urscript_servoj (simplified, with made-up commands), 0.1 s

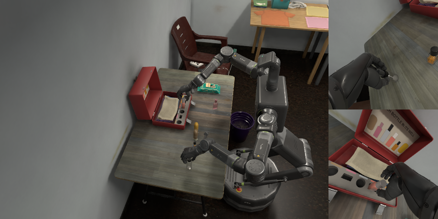R joints 106 33 -108 95 57 -64 81, 601 -132 862, 2 1 -100, 99 -11 2, 40, tips 14 19 124, 21 74 125, 4 75 125, -13 72 121, -27 73 109. L joints 78 82 -83 117 55 -53 47, 466 372 824, 0 1 -100, -100 0 0, 24, tips 15 -26 124, 21 -64 125, 4 -67 125, -13 -62 122, -27 -64 109. Torso joints 215. Base. Camera 335 1354 2257, 19 -68 -71, -97 -24 -4
right: servoj([1.8448, 0.5708, -1.8916, 1.6645, 0.9996, -1.1226, 1.4192])
right: rq_move(150)
right: set_thumb([0.014, 0.019, 0.124])
right: set_index([0.021, 0.074, 0.125])
right: set_middle([0.004, 0.075, 0.125])
right: set_ring([-0.013, 0.072, 0.121])
right: set_little([-0.027, 0.073, 0.109])
left: servoj([1.3586, 1.4289, -1.4436, 2.0499, 0.9686, -0.9232, 0.8186])
left: rq_move(191)
left: set_thumb([0.015, -0.026, 0.124])
left: set_index([0.021, -0.064, 0.125])
left: set_middle([0.004, -0.067, 0.125])
left: set_ring([-0.013, -0.062, 0.122])
left: set_little([-0.027, -0.064, 0.109])
set_torso([0.215])
set_base([0.000, 0.000, 0.0000])

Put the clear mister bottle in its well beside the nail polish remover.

right: servoj([1.8869, 0.6049, -1.8664, 1.6918, 1.0455, -1.1518, 1.3734])
right: rq_move(147)
right: set_ring([-0.013, 0.075, 0.121])
right: set_little([-0.027, 0.078, 0.110])
left: rq_move(211)
left: set_thumb([0.015, -0.030, 0.124])
left: set_index([0.021, -0.059, 0.125])
left: set_middle([0.004, -0.063, 0.125])
left: set_ring([-0.013, -0.056, 0.122])
left: set_little([-0.027, -0.060, 0.109])
set_base([0.000, 0.000, -0.0003])
